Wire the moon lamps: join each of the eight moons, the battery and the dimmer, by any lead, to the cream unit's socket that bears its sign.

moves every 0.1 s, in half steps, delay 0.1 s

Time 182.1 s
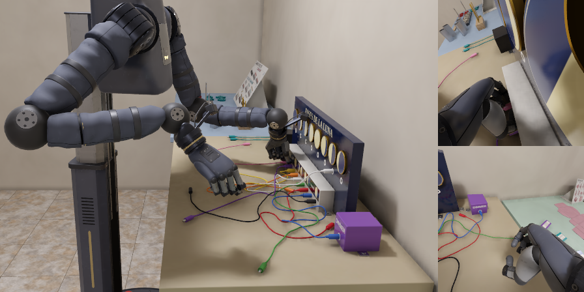C517 R506602495524594524571500429010t517529607i518565607m507543574r490540566l479539559e400559474 L566634637531594490515485402010t517471606i517435608m506456573r490459564l478460558e482587651

L477468502m500500501r500501501
L460458499l501500501
L443458510503498500500
L428464529506496500500
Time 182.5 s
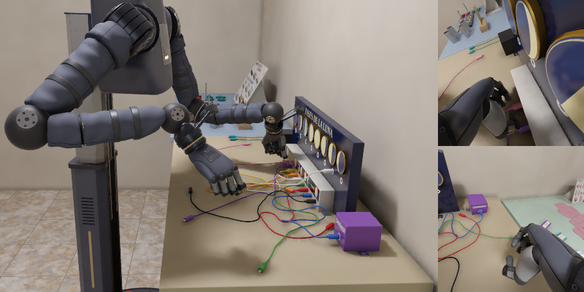C517 R506602495524594524571500429010t517529607i518565607m507543574r490540566l479539559e400559474 L561627637531594490514485402010t517471607i517435608m506457574r490460566l478460559e478588653

L432476556506496500500e443502553
L444490580506496500500e444492566
L455498598507496499500e444486569
L460500603507494499500e446482568
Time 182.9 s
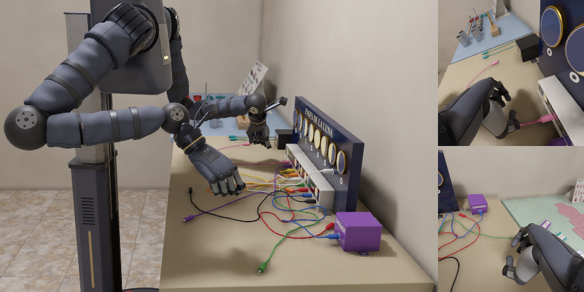C517 R506602494524594524571500429010t517529607i518565607m507543574r490540566l479539559e400558474 L546621649532595495517489402010t517471607i517435608m506457574r490460566l479460559e466588664

L462502602507494499500e447478563
L462502602507494499500e447474561
L462502602508496500500e446470556
L462502602508496500500e447466552
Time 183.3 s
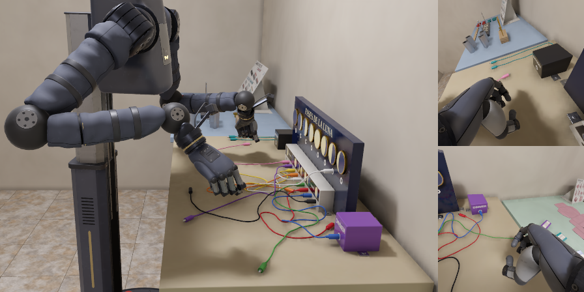C517 R506602495524594524571500429010t517529607i518565607m507543574r490540566l479539559e400559474 L538622672533594501521494402010t517471607i517435608m506457574r490460566l479460559e454583678

L465502597507496499500e450464549
L468506588507496499500e456466541
L474512577e465472530
L480518563503498500500e474480519
